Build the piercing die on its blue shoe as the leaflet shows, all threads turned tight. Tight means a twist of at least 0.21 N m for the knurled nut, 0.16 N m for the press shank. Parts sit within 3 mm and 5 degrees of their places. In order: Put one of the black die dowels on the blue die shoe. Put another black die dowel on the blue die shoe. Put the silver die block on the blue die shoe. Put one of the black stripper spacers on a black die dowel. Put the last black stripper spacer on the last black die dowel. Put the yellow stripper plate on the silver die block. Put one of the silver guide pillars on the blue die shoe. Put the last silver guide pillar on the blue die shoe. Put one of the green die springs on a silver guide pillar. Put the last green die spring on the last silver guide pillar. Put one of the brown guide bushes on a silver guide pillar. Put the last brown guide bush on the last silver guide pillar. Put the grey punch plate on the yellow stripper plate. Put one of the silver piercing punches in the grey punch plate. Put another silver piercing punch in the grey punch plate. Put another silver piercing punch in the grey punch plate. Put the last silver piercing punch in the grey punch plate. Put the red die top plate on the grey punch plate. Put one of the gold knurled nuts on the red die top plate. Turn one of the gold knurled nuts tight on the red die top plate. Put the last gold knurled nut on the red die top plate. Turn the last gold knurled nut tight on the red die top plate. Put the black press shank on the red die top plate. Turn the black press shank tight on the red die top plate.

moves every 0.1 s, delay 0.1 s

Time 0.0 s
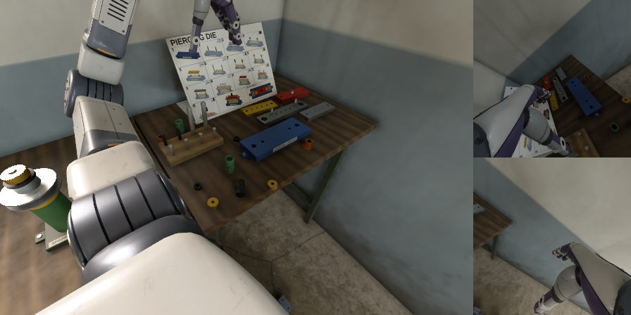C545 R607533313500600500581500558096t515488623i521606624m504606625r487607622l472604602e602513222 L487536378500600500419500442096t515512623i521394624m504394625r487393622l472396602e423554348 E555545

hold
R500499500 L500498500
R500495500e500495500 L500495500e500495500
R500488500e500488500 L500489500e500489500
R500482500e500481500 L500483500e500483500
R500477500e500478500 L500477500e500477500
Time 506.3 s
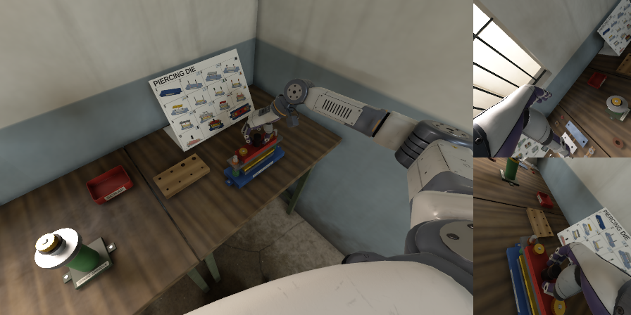C551 R517631377500600500401500513030t515525624i524569625m506569625r490540566l479539560e598578319 L352534257500600500535500406096t515512623i521394624m504394625r487393622l472396602e364553187 E480551

Rt500499500i500496500m500496500
R500501499500502500500t500499500m500496501
R500501500500502500500i500501500m500496500
R501501500500505500500t501511497i499496499m500497498r500500499l500500499
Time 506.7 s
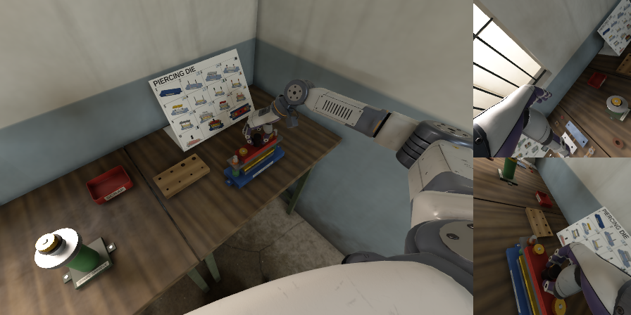C551 R516631376500600500401500515023t515526625i524564625m506564625r490540566l479539560e599578319 L352534257500600500535500406096t515512623i521394624m504394625r487393622l472396602e364553187 E480551

R501500500500510500500t502522494i499492498m500493496r500500497l501500497
R501500499500515500500t502518495i499493498m500494497
R500499500500517500500t502517495i499492497m499492497r500500497l501501497
R499499500500517500500t503518494i498491497m499491496r500500497l501500497
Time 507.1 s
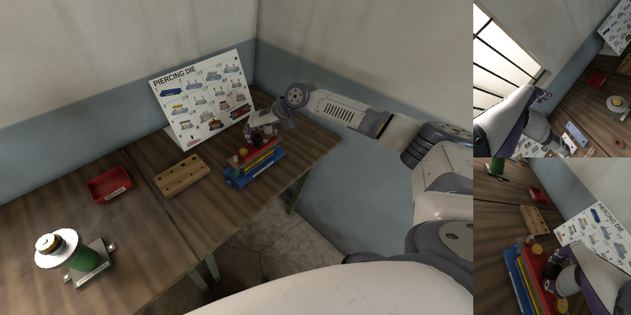C551 R517631376500600500404500526020t514529624i524564625m507564625r490540563l479539557e601578318 L352534257500600500535500406096t515512623i521394624m504394625r487393622l472396602e364553187 E480551

R499499500500517500500r500500497l500500498
R499499500500517500500t503518495r500500497l500500498
R499499500500517500500r500501497l500500498
R499499500500517500500m500492497l500501498
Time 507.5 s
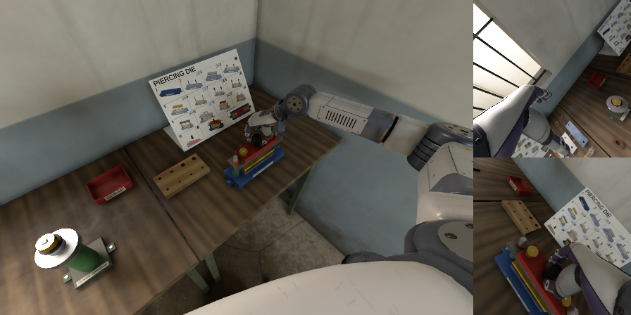C551 R517632376500600500412500548019t514529624i523564625m506564624r490540560l479539554e603577316 L352534257500600500535500406096t515512623i521394624m504394625r487393622l472396602e364553187 E480551

R500499500501517500500
R500499500501517500500t503520494i499490497m500491497r500501498l500501499
R499499500500517500500t503518494i499491497m500492497l500501499
R499499501500517500500r499501499l500501499
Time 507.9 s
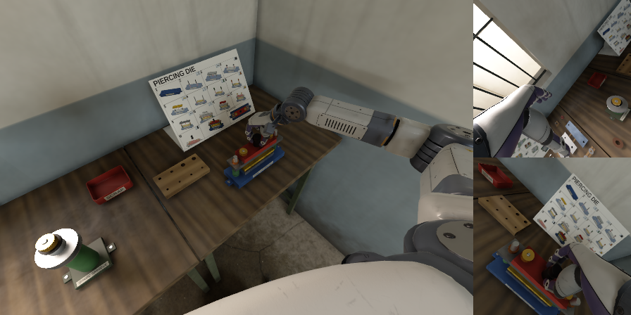C551 R517631376500600500425500566019t514529624i523564625m506564625r490541557l479540552e604577315 L352534257500600500535500406096t515512623i521394624m504394625r487393622l472396602e364553187 E480551

R499499501500517500500t503519494i499490497m499491496r499501499l500501499
R499499500500517500500t503522493i498489497m499490496
R499499500500517500500t504525491i498488496m499489495r500501499
R499499500500517500500t504527490i498487496m500489495
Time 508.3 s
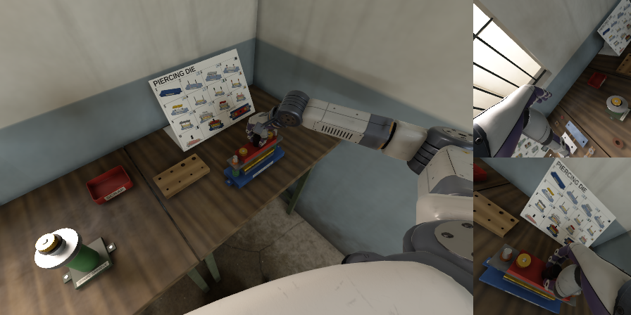C551 R517631376500600500442500581019t514529624i524563625m506563625r490542556l478542551e603579315 L352534257500600500535500406096t515512623i521394624m504394625r487393622l472396602e364553187 E480551

R500499501500517500500t504524492i498488496m500490496
R500499500500517500500t504526490i498487495m500489495r500501500
R499499500500517500500e492503505
R499499500500517499500m500489496
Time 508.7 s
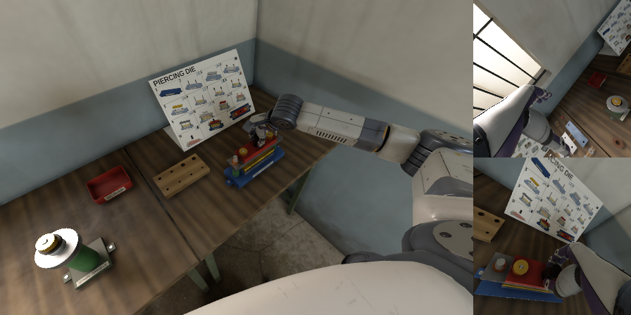C551 R517631376500600500462500592019t515529624i524563625m506563624r490543556l478542551e601581316 L352534257500600500535500406096t515512623i521394624m504394625r487393622l472396602e364553187 E480551

R499499501500517499500
R499499501501514500500
hold
R500499500500502500500
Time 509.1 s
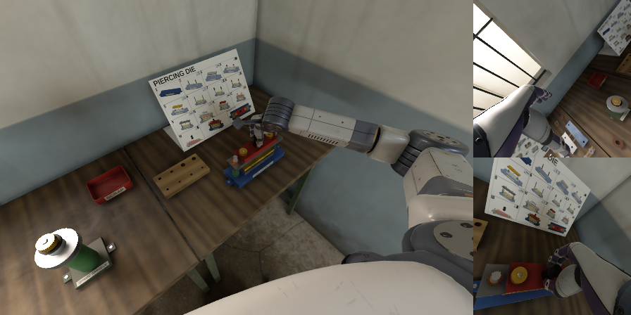C551 R517631376500600500483500598019t514529624i524563625m506563625r490543556l478542551e597583318 L352534257500600500535500406096t515512623i521394624m504394625r487393622l472396602e364553187 E480551

hold
hold
R500499501500496500500t503520493i498490497m499492496
R500499501500491500500t501507498i499497499m500497499
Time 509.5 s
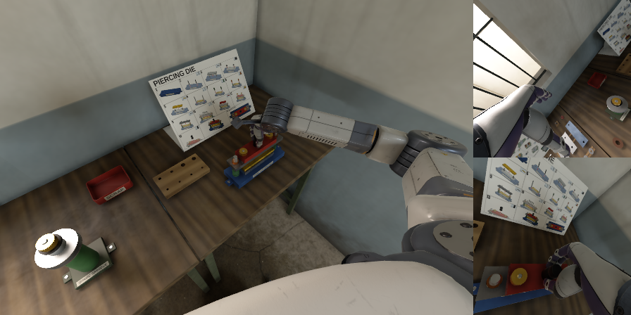C551 R517632376500600500484500599019t514529624i524563625m506563625r490543556l478542551e597583318 L352534257500600500535500406096t515512623i521394624m504394625r487393622l472396602e364553187 E480551

R501499501500482500500t500499500i500501500m500501500
R500500500500473500500t499497500i500503500m501504500
R500500500500464500500t499496500i500505500m500506500e515483495
R501501499499458500500t500496500i500506500m500506500r500498503l500498504
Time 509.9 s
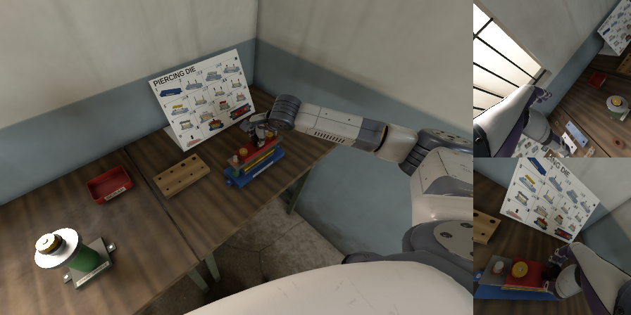C551 R517631377500600500459500591025t515526624i524566625m506566625r490543556l478542551e600581317 L352534257500600500535500406096t515512623i521394624m504394625r487393622l472396602e364553187 E480551

R501500500499455500500t500498500i500503500l500499503
R500501500500455500500m500501500r500498506l501498506
R500500501500455501500l501499504
R500500500499459501500l501499504
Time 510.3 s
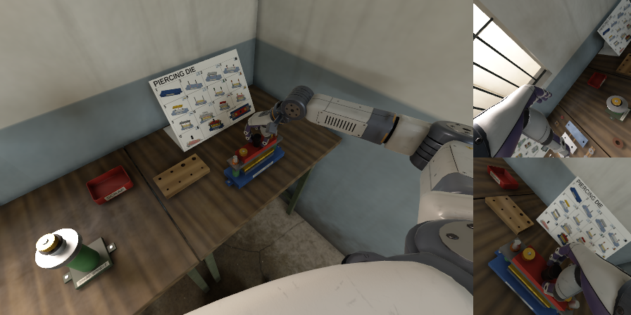C551 R517632377501600500415501553032t514523624i524570625m506570625r490541561l478539556e603576316 L352535257500600500535500406096t515512623i521394624m504394625r487393622l472396602e364553187 E480551

R500500500499464501500r500500502
R499500499500475501500r500500502l500500502
Rr500500502
R500500499500496500500t501500500r500500502
